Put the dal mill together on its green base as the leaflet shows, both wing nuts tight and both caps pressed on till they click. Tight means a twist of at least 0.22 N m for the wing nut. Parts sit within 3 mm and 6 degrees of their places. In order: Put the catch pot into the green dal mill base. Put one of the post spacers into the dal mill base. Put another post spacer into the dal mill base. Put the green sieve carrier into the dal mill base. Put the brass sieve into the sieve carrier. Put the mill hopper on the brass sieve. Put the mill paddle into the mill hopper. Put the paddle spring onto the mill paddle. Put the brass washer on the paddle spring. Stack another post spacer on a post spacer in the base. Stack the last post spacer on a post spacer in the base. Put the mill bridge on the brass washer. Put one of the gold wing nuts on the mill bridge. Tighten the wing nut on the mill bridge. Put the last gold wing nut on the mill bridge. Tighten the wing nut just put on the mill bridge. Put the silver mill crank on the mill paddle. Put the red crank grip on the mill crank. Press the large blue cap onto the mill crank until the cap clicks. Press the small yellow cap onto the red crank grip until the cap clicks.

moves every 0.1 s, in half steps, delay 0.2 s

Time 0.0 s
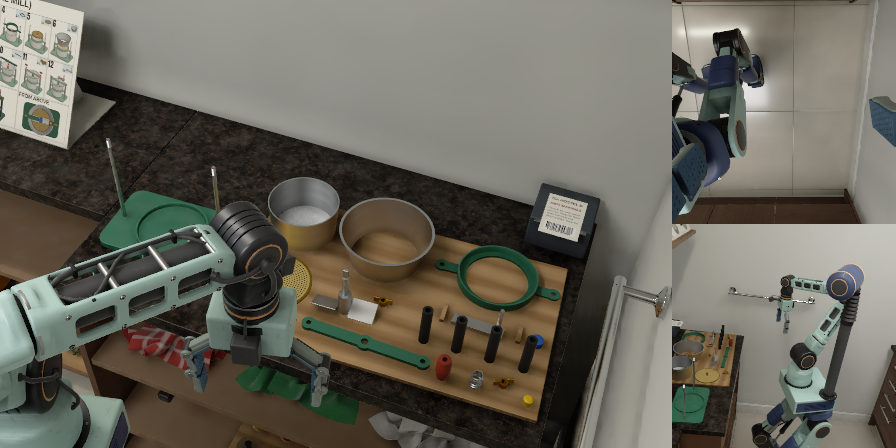C545 R480725400499600500599501486138e406650353

hold
B500498498
B501493491
B503486483
B504479476
B505473469
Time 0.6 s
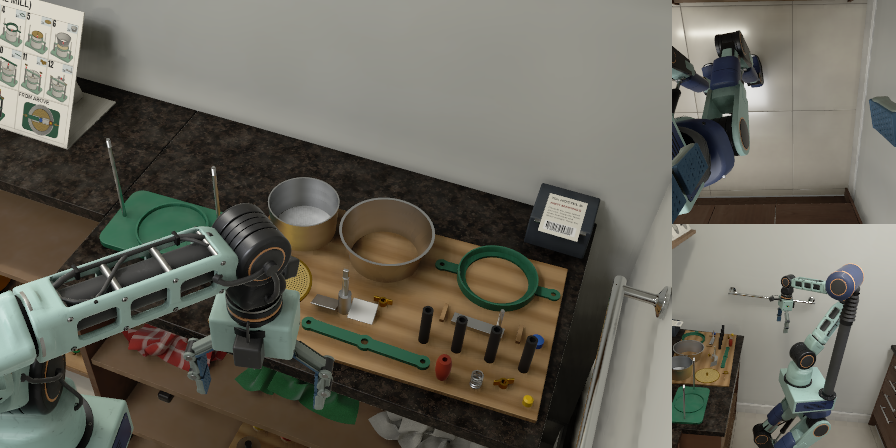C545 R482724399499600500599501485138e407650353

B505469464
B505467462
B505467462
B506468463
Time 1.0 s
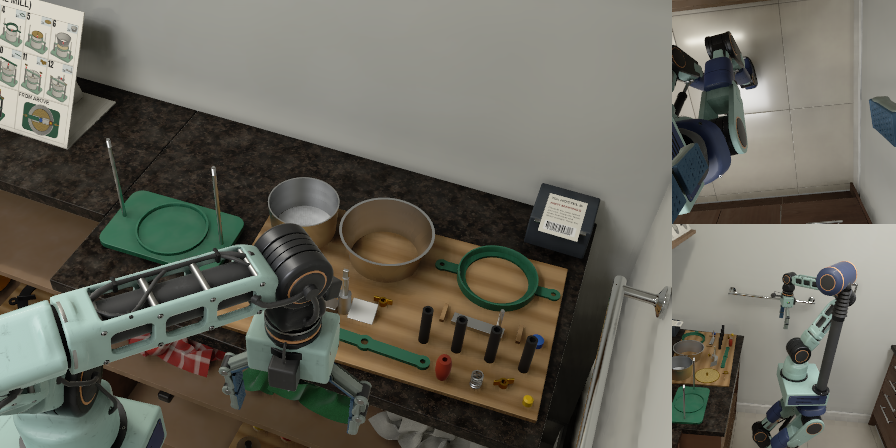C545 R494725391499600501597501475138e414650353

B505471466
B504475471
B503481478
B502488485
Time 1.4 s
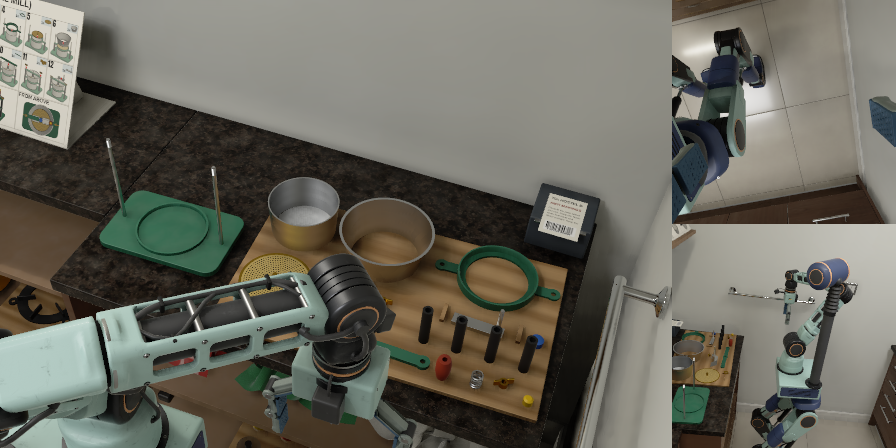C545 R506725381499600501594501465138e423650351

hold
hold
hold
hold
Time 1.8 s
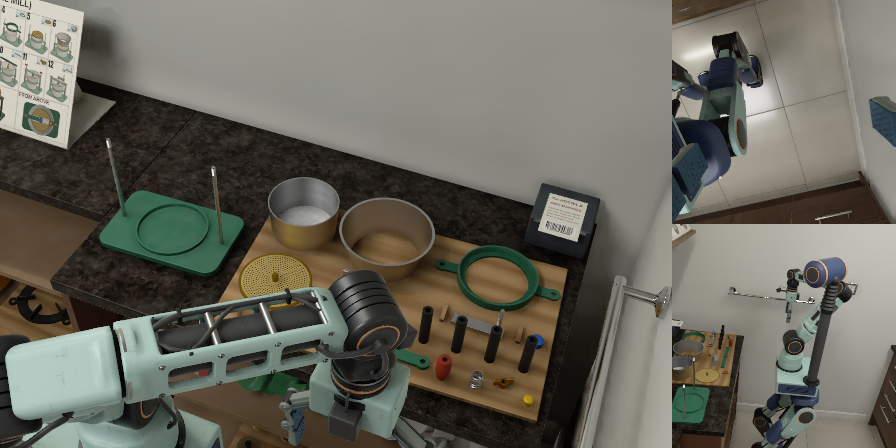C545 R510725377499600501592501461138e427650350

hold
hold
R495504523500496500460
R490510548500492500460
R486514572500490498460
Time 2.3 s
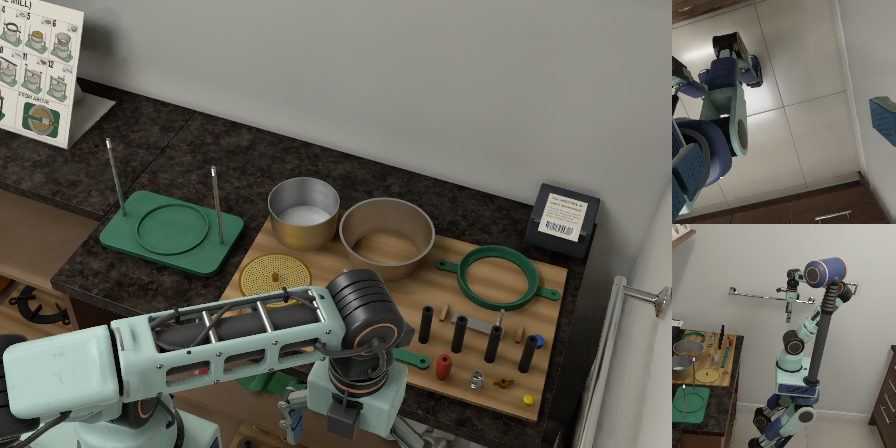C545 R509725377499600501592501461138e426650351

R483516591500488498460
R480518601500484500460
R480520603500484500460e529486521
R478520603502484498460
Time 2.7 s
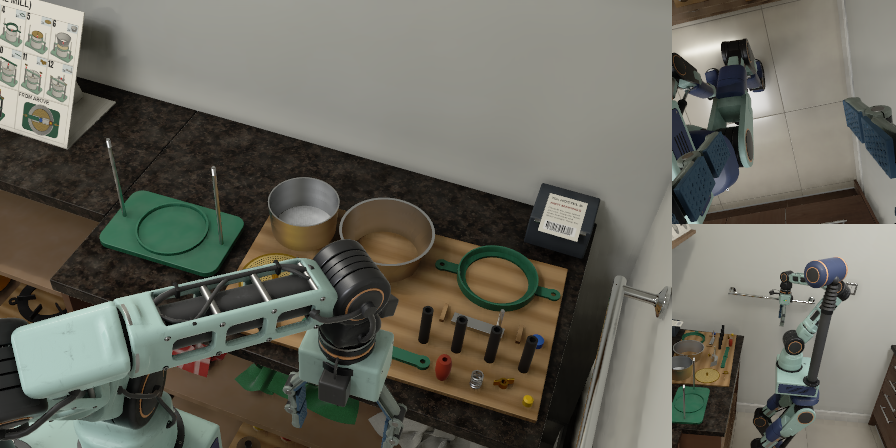C545 R506727391500600500595500468098e428648353

R478520605502484498460
R478518603502484500472
R480518603502484500500
R480518603502484500500
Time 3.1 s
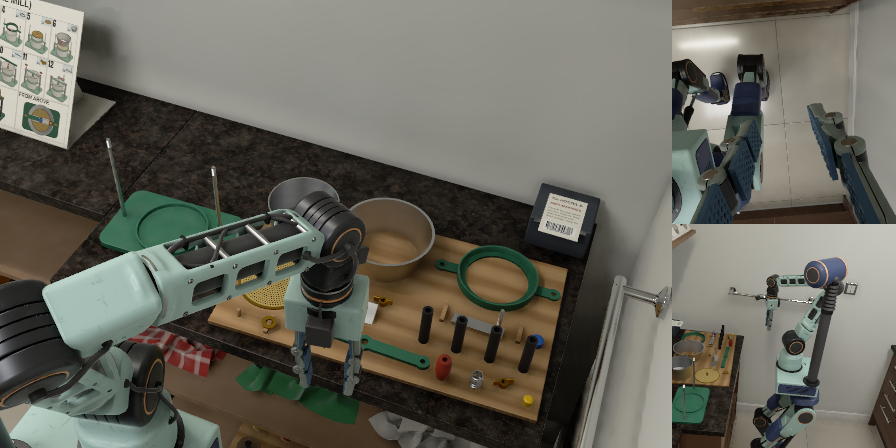C545 R501732414501600499598499480040e434643361

R478520605502484500500
R478520605504484498500
R478518605504484498500
R480518603502484500500
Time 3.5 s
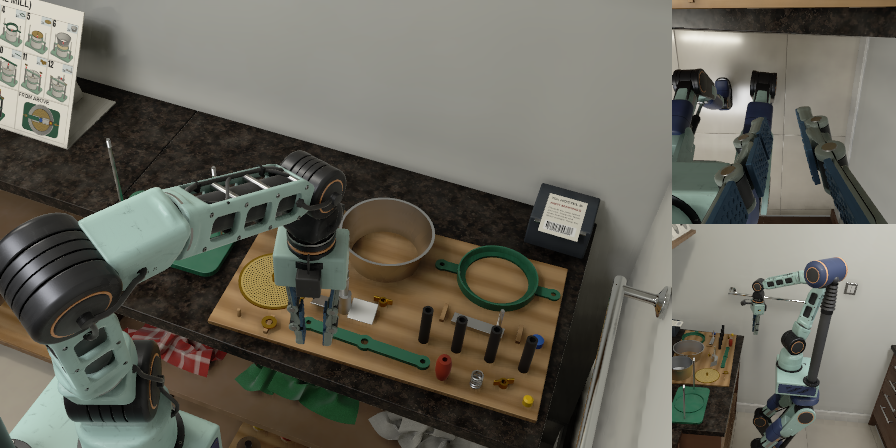C545 R497736436501600499600498492026e441638375

R480518605502484500500
R480518605504484498500
R478518603504484498500
R480520605502484500500
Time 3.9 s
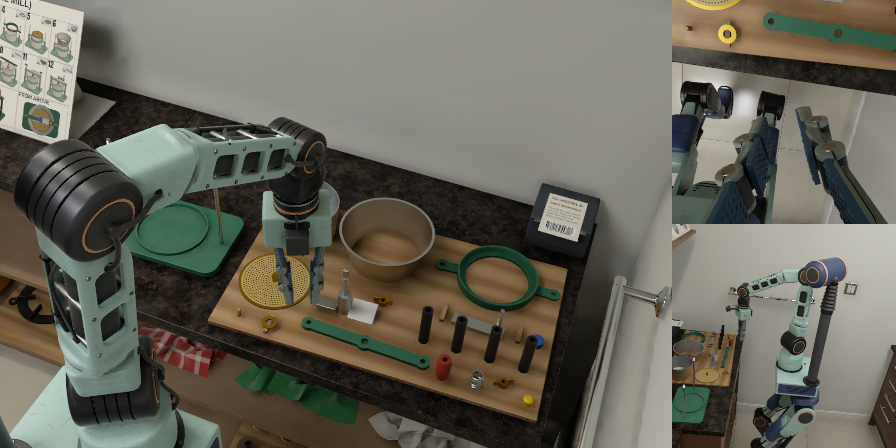C545 R492740459502600499600498504026e442633396

R480520607502484500500
R480518605502484498500e470518600
R480518605504484498500e473524594
R480520605504484498500e478528587
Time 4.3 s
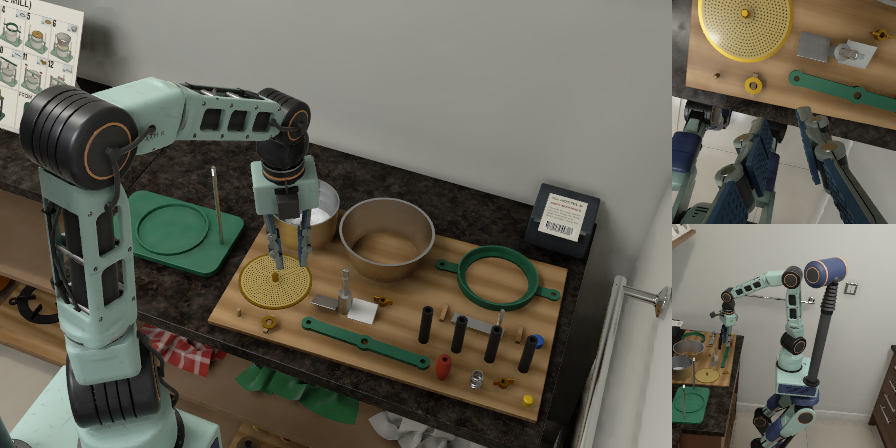C545 R487745482503600499599497516026e436635421

R480520605502484500500
R480520603502484500500
R480524603504484498500
R481524597504484498500
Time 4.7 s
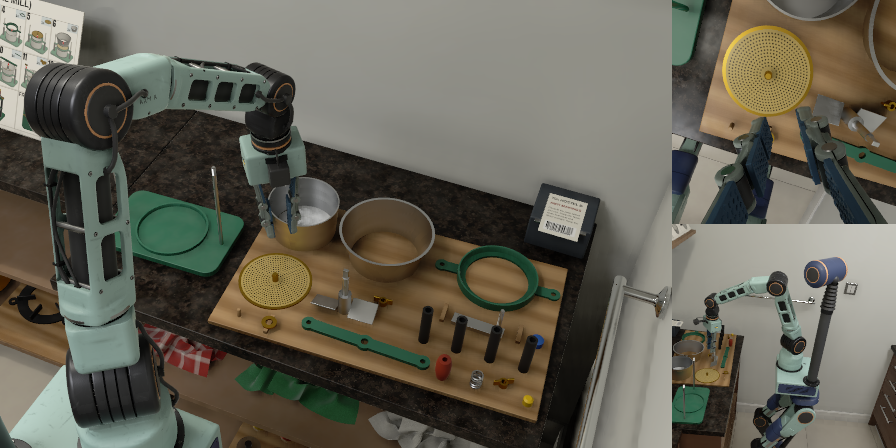C545 R482749504504600500596496527026e431641441

R483524591504486500500
R487522574504488500500
R490520554502490498500
R494518535
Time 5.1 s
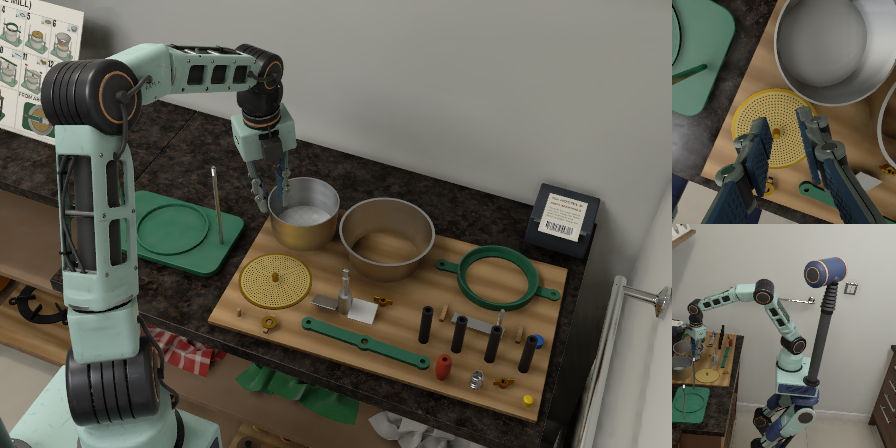C545 R477755525505600501592495538026e430650457

R498514518
R501506508
hold
hold
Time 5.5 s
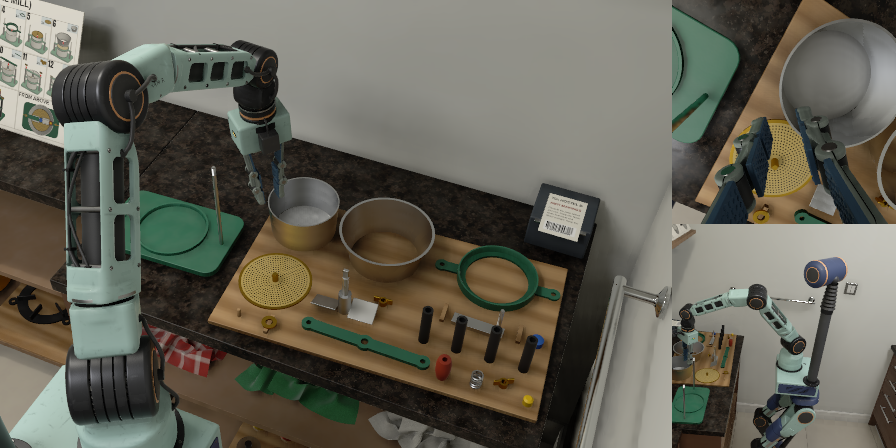C545 R476759534506600502591494542026e430655463

hold
R500522500e497508508
R502542502502500502500e498516516
R502552502
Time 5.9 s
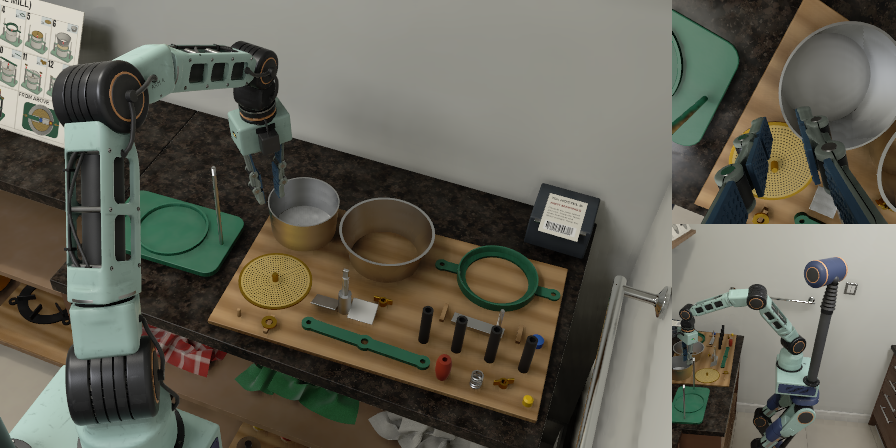C545 R476759534506600502591494542026e430655463

R502546502
R500540502
R502532502
R502522500
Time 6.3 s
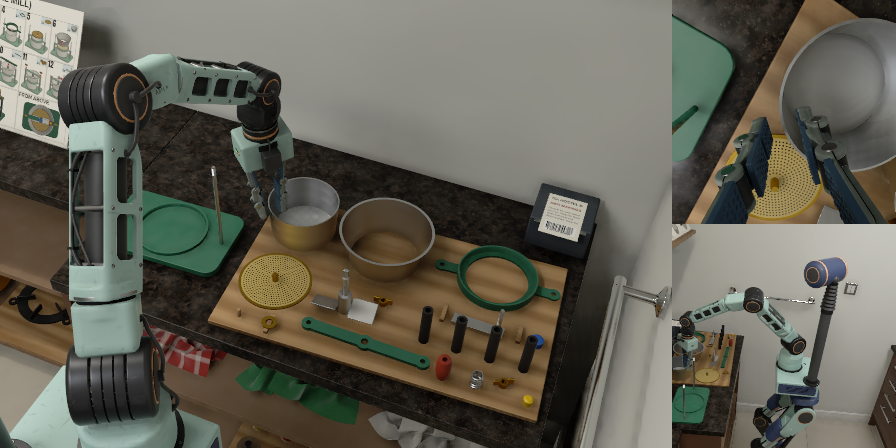C545 R476770534505600503591494542026e430659467

R500512500
hold
R500500500
R500500500500500500474
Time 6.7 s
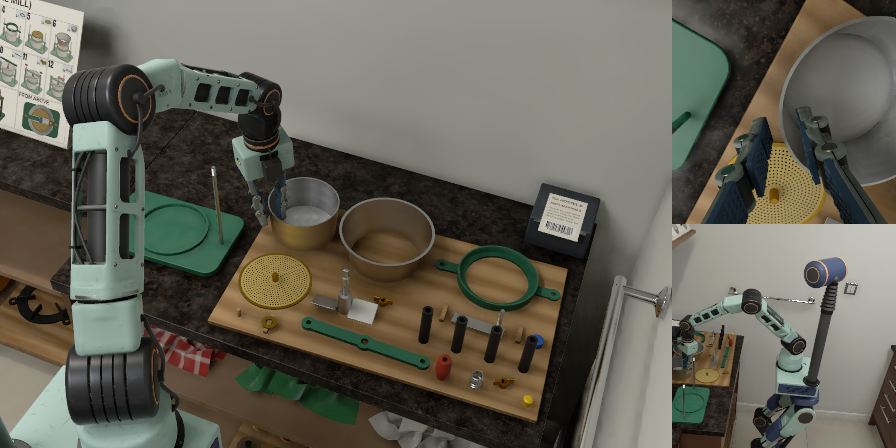C545 R476774534505600503591494542026e431661468

hold
R500500500
hold
hold
hold
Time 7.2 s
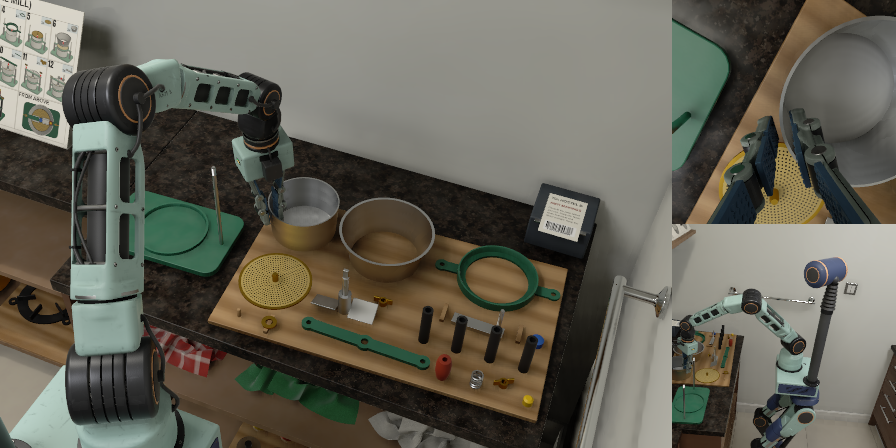C545 R476774534505600503591494542009e431661468

hold
hold
R500476500
R500448500
R500418500
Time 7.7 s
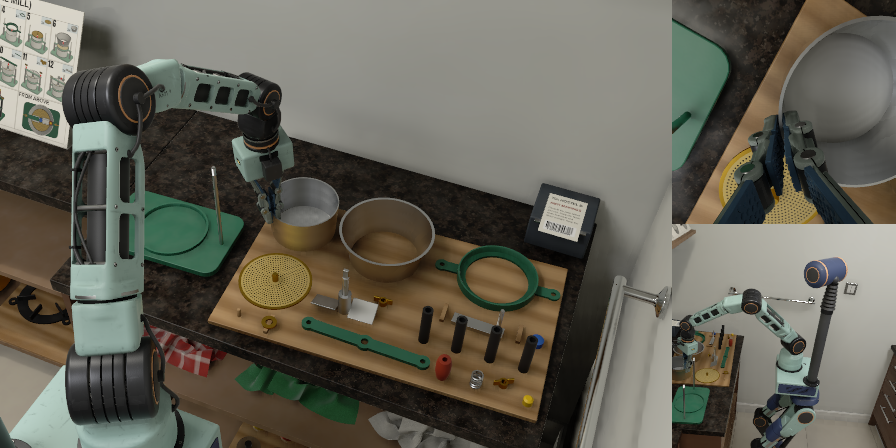C545 R476774534505600503591494542003e431661468

R498400500
R496390500e490470465
R492388501
R488390499500500498500
